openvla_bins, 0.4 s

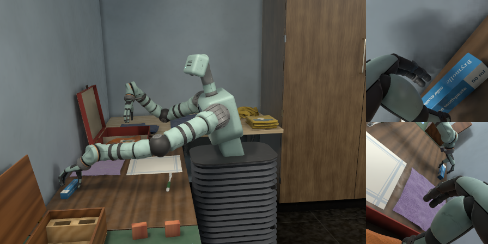R -314 -13 1940, 3 98 17, -19 18 -97, 61, tips 13 2 104, 18 76 105, 3 76 105. L -500 279 1472, -18 95 24, 98 19 -4, 54, tips 13 -6 105, 17 -73 106, 4 -72 105. Base. Camera 625, -3 -97 -23

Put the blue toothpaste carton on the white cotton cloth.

128 128 128 128 128 128 192 128 128 128 128 128 128 128 128 128 127 137 131 129 128 126 170 128 128 128 128 128 128 128 128 128 128 128 128
